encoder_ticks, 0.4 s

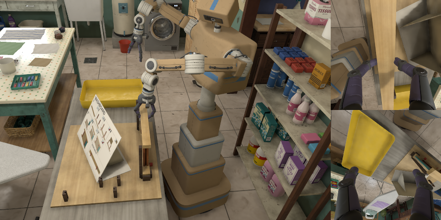R joints 123 44 -104 105 -84 17 46, 423 -299 396, 19 6 -98, -26 97 1, 126, tips 0 -74 146, 0 74 147. L joints 106 10 -120 67 -65 19 -45, 512 176 269, 12 -3 -99, 96 -25 13, 33, tips 0 25 145, 0 -25 146. Torso joints 689. Base. Camera 854 1249 1173, -32 -73 -61, -93 37 4
3445,2545,862,3243,1094,2237,2571,126,0,-74,146,0,74,147,3250,2157,682,2814,1313,2267,1542,33,0,25,145,0,-25,146,689,0,0,2048

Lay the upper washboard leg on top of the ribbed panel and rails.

3445,2544,862,3243,1093,2237,2571,126,0,-74,146,0,74,147,3232,2155,679,2809,1325,2255,1541,18,0,-6,132,0,21,118,689,0,0,2048
